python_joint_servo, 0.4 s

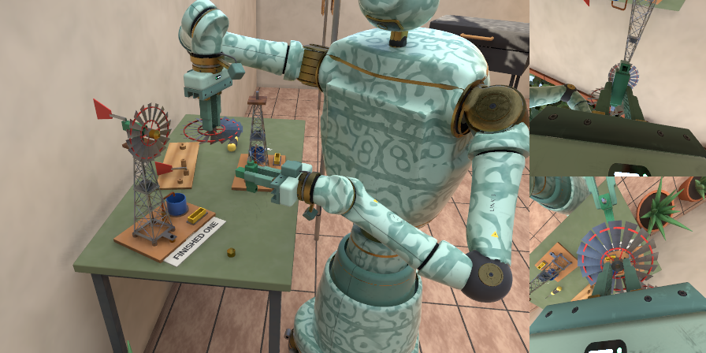R joints 113 44 -78 105 -127 138 -98, 455 -204 367, 0 -1 -100, 94 34 0, 21. L joints 48 27 -66 122 34 -26 28, 418 -105 266, 34 -94 -3, 94 34 -1, 21. Torso joints 298. Base. Camera 923 502 729, -57 -64 -51, -75 66 0
right.servo_j([1.967, 0.761, -1.368, 1.831, -2.216, 2.410, -1.706])
right.gripper.move(0.021)
left.servo_j([0.840, 0.469, -1.144, 2.131, 0.592, -0.446, 0.492])
left.gripper.move(0.021)
torso.move(0.298)
base.move(0.000, 0.000, 0.000)

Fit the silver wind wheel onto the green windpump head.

right.servo_j([1.947, 0.769, -1.362, 1.845, -2.220, 2.393, -1.689])
right.gripper.move(0.000)
left.gripper.move(0.000)
